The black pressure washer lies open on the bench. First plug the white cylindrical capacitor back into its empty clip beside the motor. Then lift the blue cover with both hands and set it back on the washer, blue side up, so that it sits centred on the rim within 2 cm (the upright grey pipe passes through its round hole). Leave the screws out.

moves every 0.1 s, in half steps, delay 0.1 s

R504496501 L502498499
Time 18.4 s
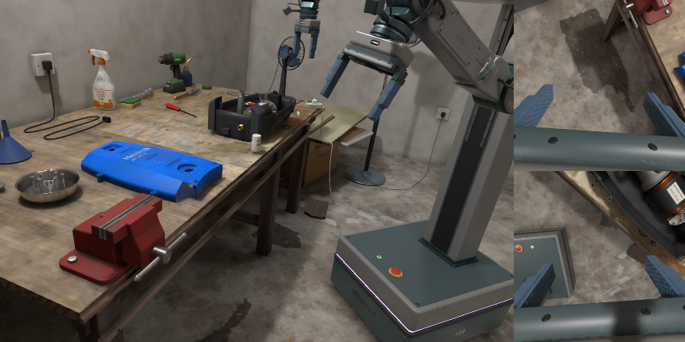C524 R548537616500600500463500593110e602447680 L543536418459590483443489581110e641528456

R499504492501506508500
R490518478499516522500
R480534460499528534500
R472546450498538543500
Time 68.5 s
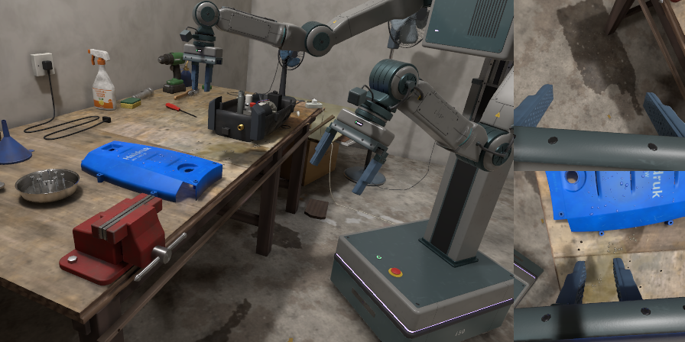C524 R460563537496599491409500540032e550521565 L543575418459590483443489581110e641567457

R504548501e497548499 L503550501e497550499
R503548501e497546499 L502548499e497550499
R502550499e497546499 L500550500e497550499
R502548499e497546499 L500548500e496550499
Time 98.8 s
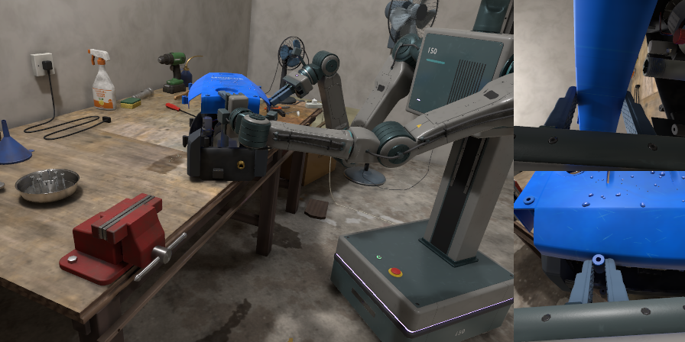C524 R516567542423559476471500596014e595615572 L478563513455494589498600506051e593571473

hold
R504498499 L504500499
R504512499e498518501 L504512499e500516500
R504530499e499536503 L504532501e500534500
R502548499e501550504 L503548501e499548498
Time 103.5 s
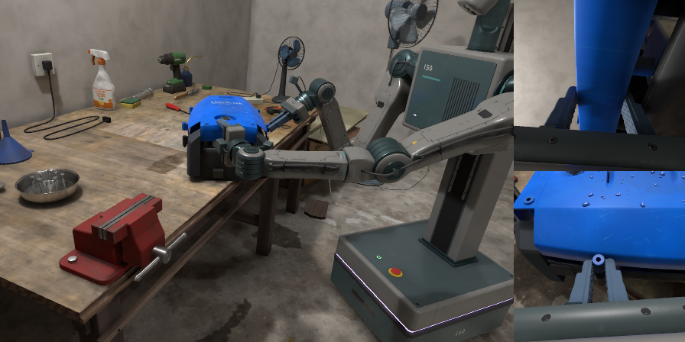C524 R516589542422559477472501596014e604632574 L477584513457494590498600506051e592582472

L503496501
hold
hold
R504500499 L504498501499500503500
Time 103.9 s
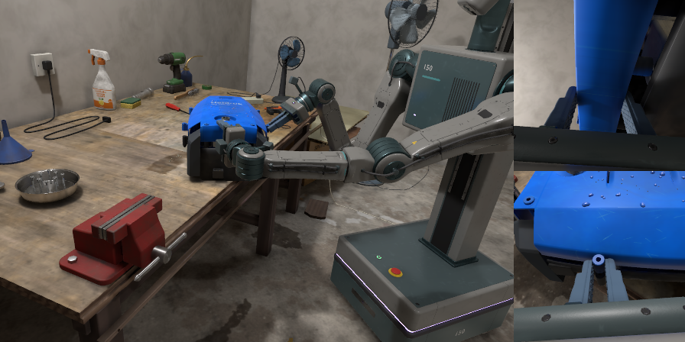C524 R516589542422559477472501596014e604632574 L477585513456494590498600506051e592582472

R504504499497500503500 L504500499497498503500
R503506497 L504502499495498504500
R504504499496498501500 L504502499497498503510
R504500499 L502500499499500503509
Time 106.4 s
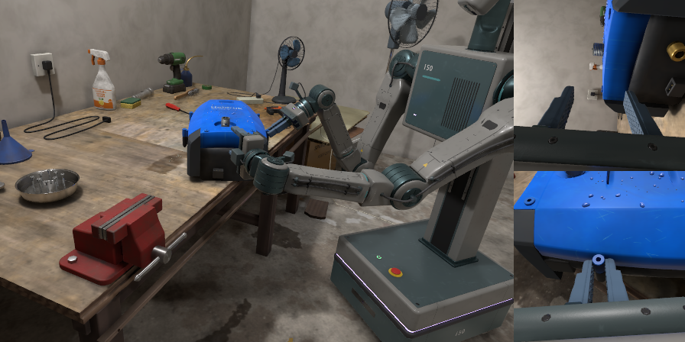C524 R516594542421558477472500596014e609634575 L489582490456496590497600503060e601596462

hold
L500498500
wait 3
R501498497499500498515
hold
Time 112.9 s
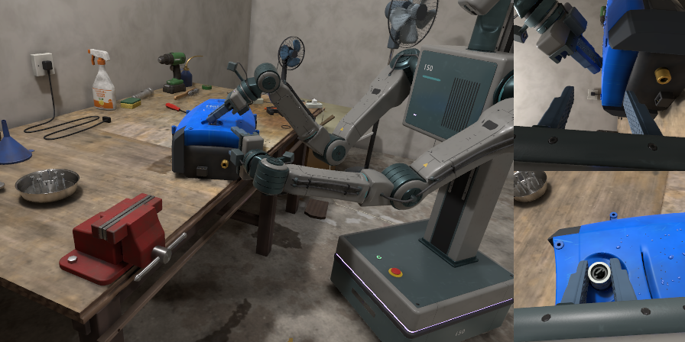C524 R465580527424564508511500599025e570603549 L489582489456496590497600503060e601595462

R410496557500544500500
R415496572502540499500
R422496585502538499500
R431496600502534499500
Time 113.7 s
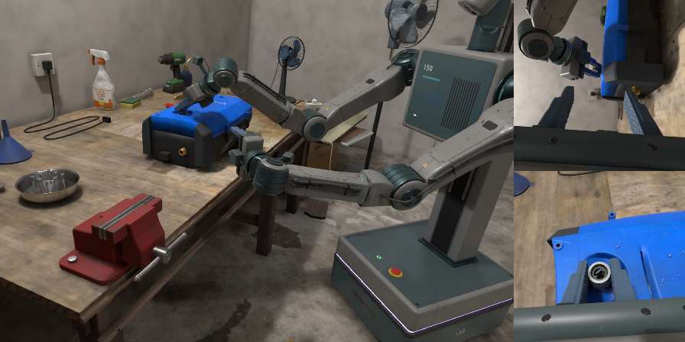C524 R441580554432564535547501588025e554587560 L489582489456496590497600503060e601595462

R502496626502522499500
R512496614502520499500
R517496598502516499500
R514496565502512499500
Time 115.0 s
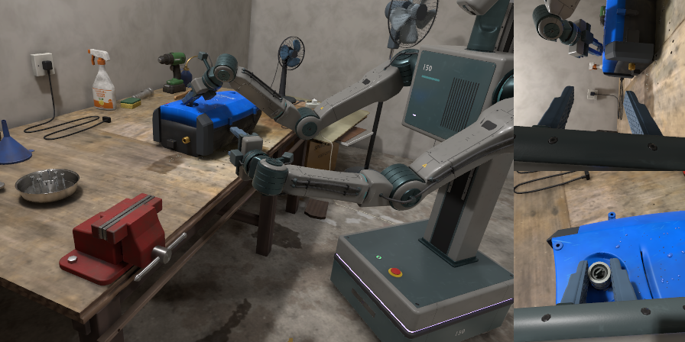C524 R446580578437564543557501582025e555594577 L489583489456496590497600503060e601595462

R584496570502506499500
R587496578502504499500
R587496580502502499500
R585496580
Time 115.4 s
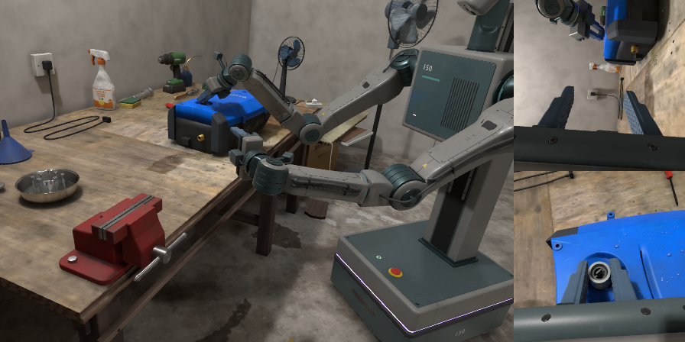C524 R459580589437565543557501582025e561602590 L489583489456496590497600503060e601596462

R583496581502502499500
R580496584
R579496587502502499500
R576496590
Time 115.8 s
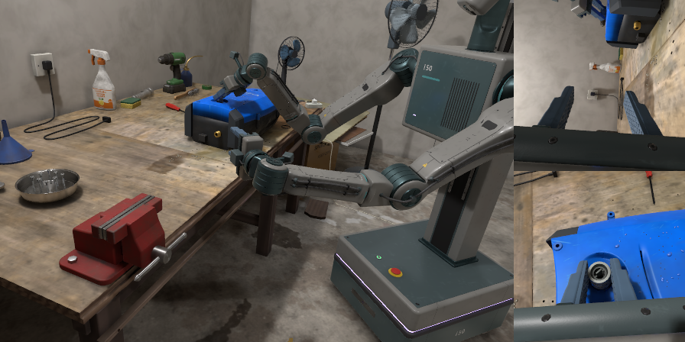C524 R472580601437565542556501583025e568605610 L489583489456496590497600503060e601595462

R574496591
R568496584
R560496574
R548496557
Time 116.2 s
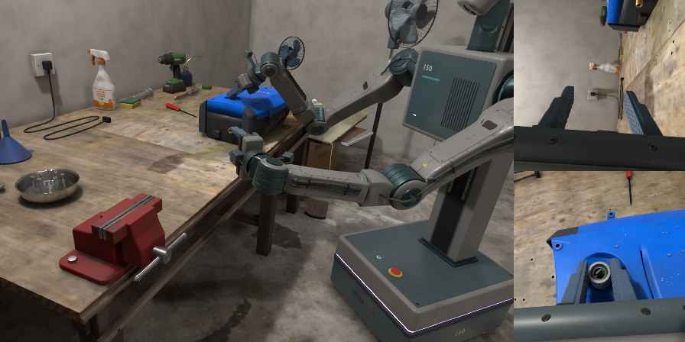C524 R483580615436565542556501583025e577601634 L489582490456496590497600503060e601595462

R535496545
R525496529
R518496521
hold
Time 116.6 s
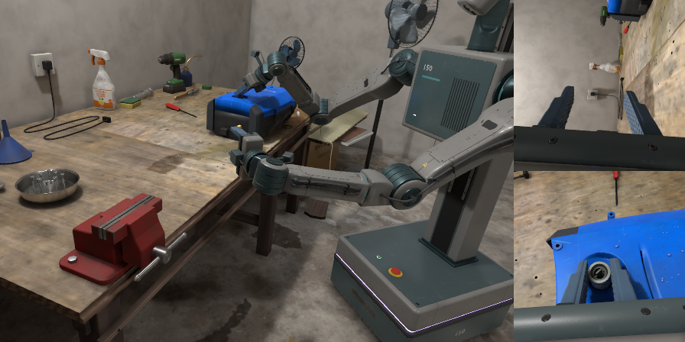C524 R488580622436565542556501583025e581596645 L489582489456496590497600503060e601595462

hold
hold
R506498504502504499535
R507498502
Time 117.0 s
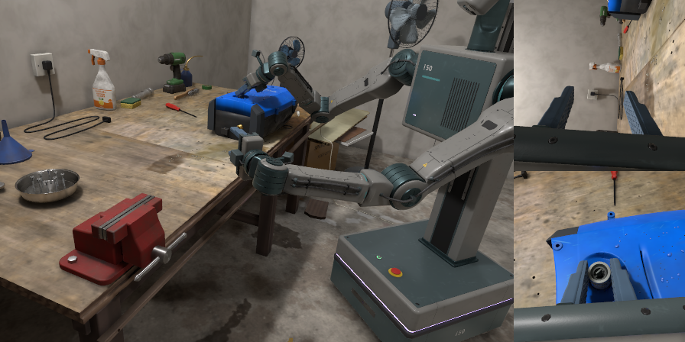C524 R488580622437565542556501583025e581596645 L489582489456496590497600503060e601595462

R508484499
R511464496
R509440488503502501500
R507428478503500503500 L501498497
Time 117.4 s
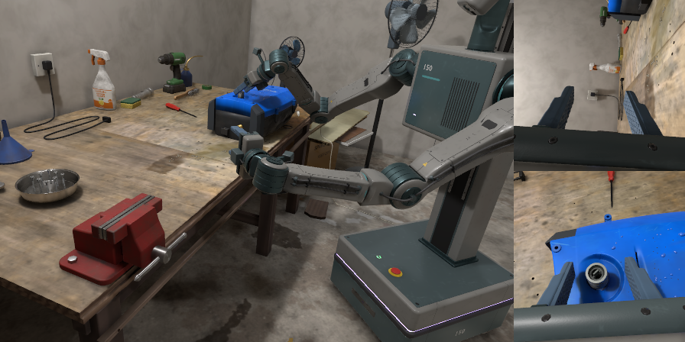C524 R490575622437564544557500582060e579595643 L489582490456496590497600503060e601595462

R499428456505500507500 L501498497
R490436436506498511500 L503496501
R479450416509498514500
R474456407512498515500
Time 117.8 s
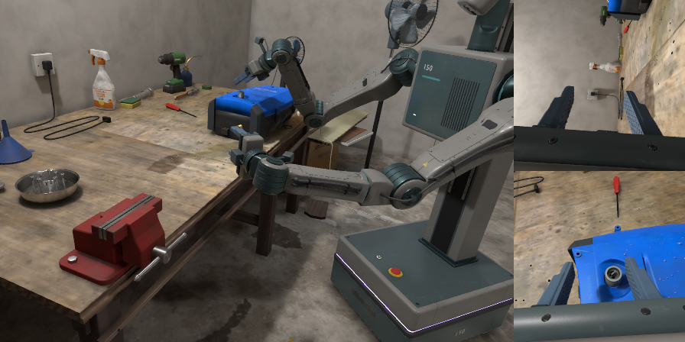C524 R488564612434560545557500583060e570599626 L489582490456496590497600503060e601595462

R472462402512498515500 L502496499
R475462403512498515500
R478466412510498516500
R481470428508498512500
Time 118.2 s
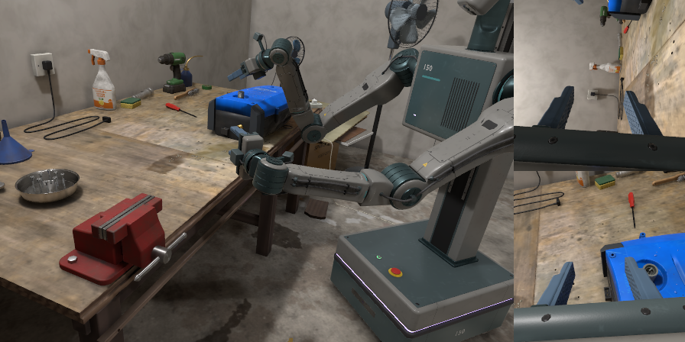C524 R483559596428551548555500583060e564605597 L489582490456496590497600503060e600595462

R489480455505500509500
hold
hold
hold
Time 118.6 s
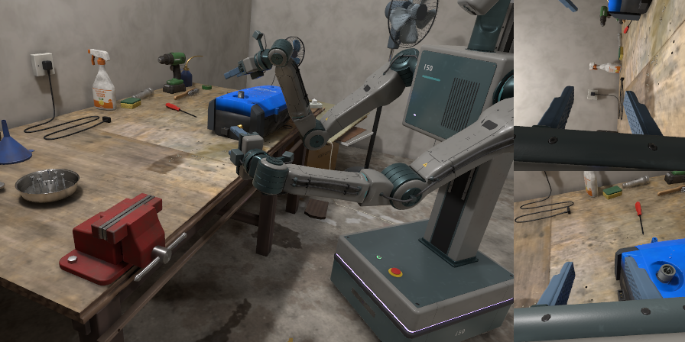C524 R481556590427547549556500583060e564606588 L489582490456496590497600503060e600595462

hold
hold
hold
hold
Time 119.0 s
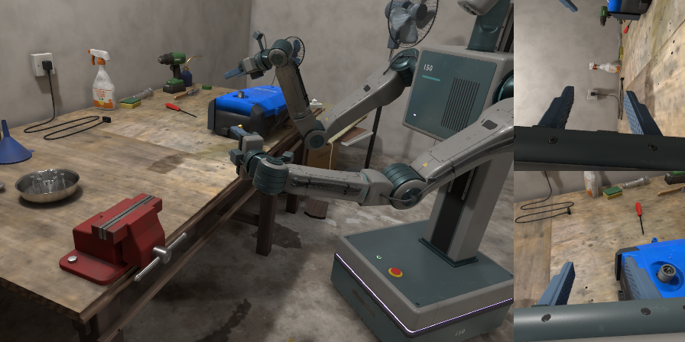C524 R481556590426547549555500583060e564606588 L489582490456496590497600503060e600595462

hold
hold
hold
hold
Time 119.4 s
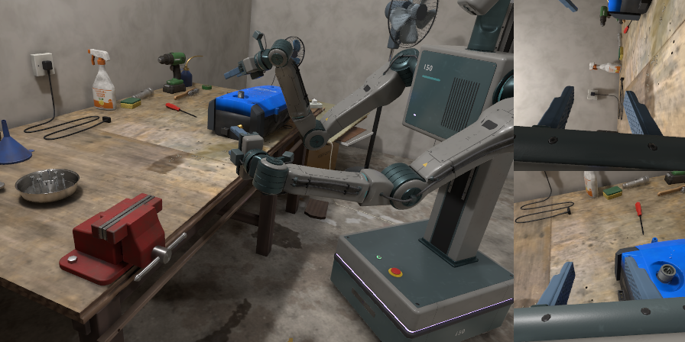C524 R481556590426547549555500583060e564606588 L489582490456496590497600503060e600595462

done
